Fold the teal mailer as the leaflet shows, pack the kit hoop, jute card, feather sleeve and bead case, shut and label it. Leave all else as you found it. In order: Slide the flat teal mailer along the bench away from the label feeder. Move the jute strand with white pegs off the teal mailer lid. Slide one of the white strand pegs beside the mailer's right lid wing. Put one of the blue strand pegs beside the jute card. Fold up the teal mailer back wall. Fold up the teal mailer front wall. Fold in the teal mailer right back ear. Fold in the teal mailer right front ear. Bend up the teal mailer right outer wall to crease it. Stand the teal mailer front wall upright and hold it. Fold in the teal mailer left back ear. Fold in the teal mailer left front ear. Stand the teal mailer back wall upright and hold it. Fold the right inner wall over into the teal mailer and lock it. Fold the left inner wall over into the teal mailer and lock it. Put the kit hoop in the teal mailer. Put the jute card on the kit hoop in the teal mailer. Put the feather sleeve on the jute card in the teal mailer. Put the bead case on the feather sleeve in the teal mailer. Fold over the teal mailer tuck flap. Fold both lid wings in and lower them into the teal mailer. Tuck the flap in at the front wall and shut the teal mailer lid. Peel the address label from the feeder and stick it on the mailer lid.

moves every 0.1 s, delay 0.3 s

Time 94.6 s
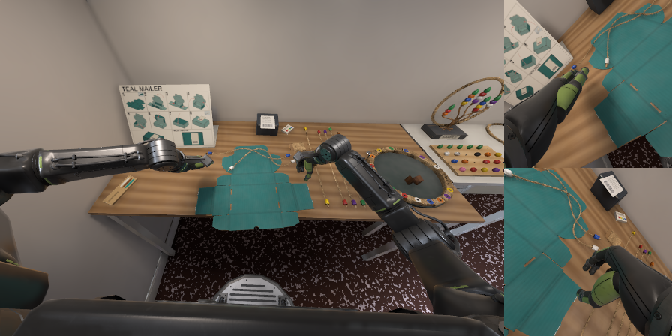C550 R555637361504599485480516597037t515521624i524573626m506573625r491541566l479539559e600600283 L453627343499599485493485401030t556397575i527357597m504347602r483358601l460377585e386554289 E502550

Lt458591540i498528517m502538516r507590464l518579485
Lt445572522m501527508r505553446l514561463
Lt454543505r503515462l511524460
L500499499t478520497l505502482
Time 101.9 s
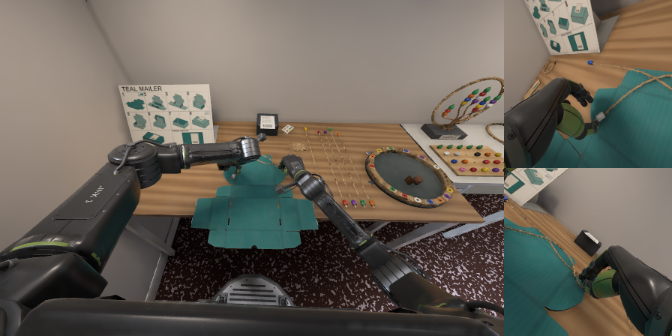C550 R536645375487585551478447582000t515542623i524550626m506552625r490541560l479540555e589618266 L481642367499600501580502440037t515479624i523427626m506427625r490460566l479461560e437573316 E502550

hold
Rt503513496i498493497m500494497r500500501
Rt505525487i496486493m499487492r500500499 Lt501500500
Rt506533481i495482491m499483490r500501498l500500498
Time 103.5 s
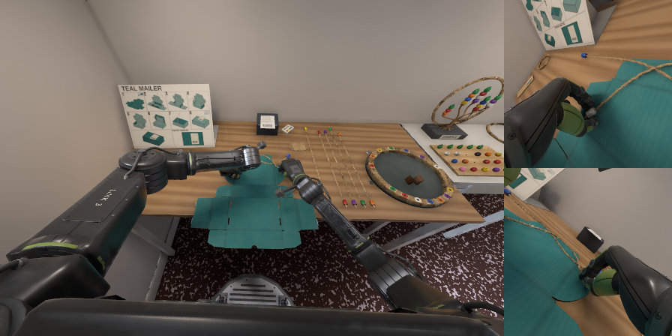C550 R536649375487585551478447582000t515547622i524551626m506552625r489543556l478542551e587619265 L481650367498600501581502441018t515471624i524439626m506437625r490460566l479461560e439576315 E502550

Ri500499500r500499503l501499503 Lt500501500i500501499m500505500
Rt500499500 Lt500496499i499503499m500501499
Lt501491498i499505499m500501499r500500498l500500499
Lt501486496i499506498m500502498r500500497l501500497
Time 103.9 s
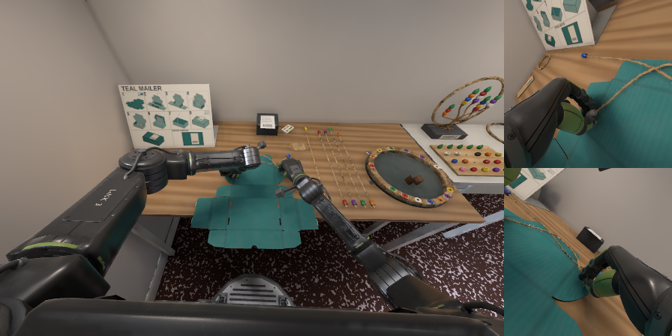C550 R536649375487585551478447582000t515546622i525551625m505552625r490542559l478541553e587619265 L481650367498600501581502441012t515470625i524444626m506442626r490460566l479461560e439576315 E502550

L499495500t501486496i499507498m499504498
Rr500500501 L498487502501501500500i498508497m499506497r500500497l501499497
R499498502 L497481505502502501500t502488497r500500497l501500497
R499498509 L495479509502504503500
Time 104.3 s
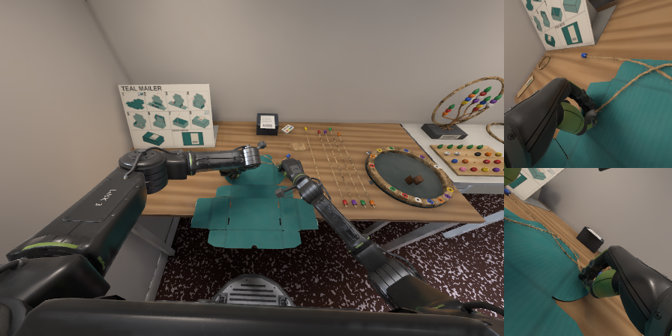C550 R536649375487585551478447582000t515545622i525551626m505552625r490542560l479540554e587619265 L481650367498600501581502441010t515469624i524444626m507442625r490460565l479461559e439576315 E502550

R499499514 L494479513503505503500r500500497l500500498
R500499515 L494478514503505503500m500501500r500500497l500500498
R500499515i499497499 L495479514503505504500t499503502i501500501m501498502r500500504l500500503
R500498515t501503499i498495498m500498499 L495481515503505504500t500502502i501501501m501500503r500500507l500501506
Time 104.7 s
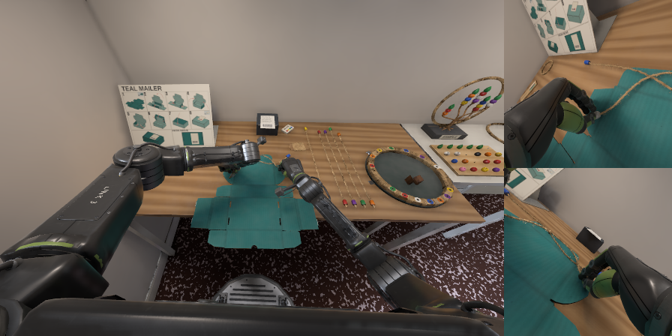C550 R536649378487585551478447582000t515545622i525551626m505552625r490542561l479540555e586618268 L479642371496600504578505438000t516459622i523450624m506448623r490460561l479461555e437572316 E502550

R500499514t501507498i498493497m500496498r500500498l500500499 L495484516504505504500t500500502i501500501
R499499514i498493498r500501497l500501498 L495487518505506504500t500497501m500503501l500500503
R499499513t501507499i497494498 L497491517504506503500t500495500e504493502
Ri497494498m501497498r500501497l500501498 L499495510503503502500t500496499i499502500m500503499r500500499
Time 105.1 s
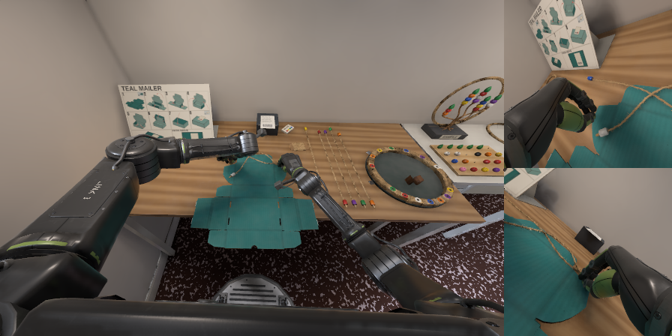C550 R536649384487585551478447582000t515545622i525549625m505552624r490542561l479540555e584616274 L477634378491599508573512432000t515462624i524450625m507447625r490460565l479461558e436567317 E502550

Rt501507498l500501498 L499498502t501492497i499504499m499504498r500500498l500499498
Lt501494498i499504499r500500497l501500497
Rm500496498 Lt500497499i500502499m500502499r500500497l501500497
R499499499i497493497 Li499502499r500500497l500500498
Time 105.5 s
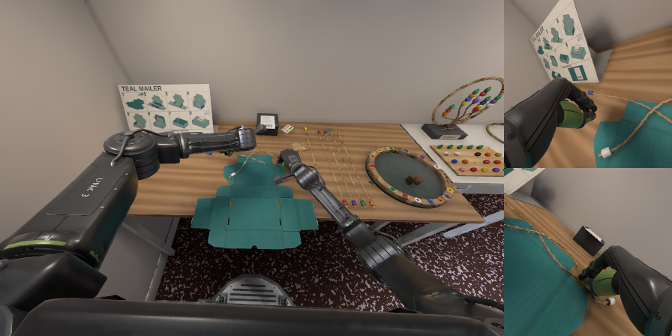C550 R536650389487585551478447582000t515546623i524549625m506552625r490543557l478541552e583615276 L476632384487598514568519429000t515459625i524449626m507449626r490460566l479461560e437566317 E502550

Lr500499498
Li500499500r500499500
Li500499500
hold
